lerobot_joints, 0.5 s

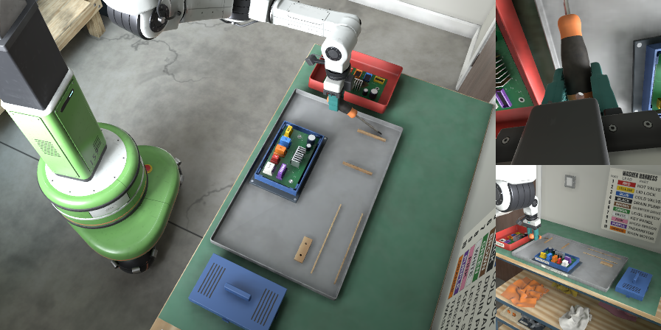R joints -70 58 81 89 -57 -89 -3, 814 161 76, 13 -3 -99, -22 -98 0, 32. Torso joints 520. Base. Camera 770 -750 1187, -13 49 -86, 97 24 -1
{"j1.pos": -69.6, "j2.pos": 57.9, "j3.pos": 81.1, "j4.pos": 89.5, "j5.pos": -57.2, "j6.pos": -89.5, "j7.pos": -2.7, "grip.pos": 34, "t1.pos": 519.9, "forward.pos": 0.0, "left.pos": 0.0, "turn_left.pos": 0.0}

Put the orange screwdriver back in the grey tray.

{"j1.pos": -68.1, "j2.pos": 56.2, "j3.pos": 85.1, "j4.pos": 83.0, "j5.pos": -55.7, "j6.pos": -90.0, "j7.pos": -1.0, "grip.pos": 0, "t1.pos": 520.5, "forward.pos": -0.1, "left.pos": 0.0, "turn_left.pos": 0.0}
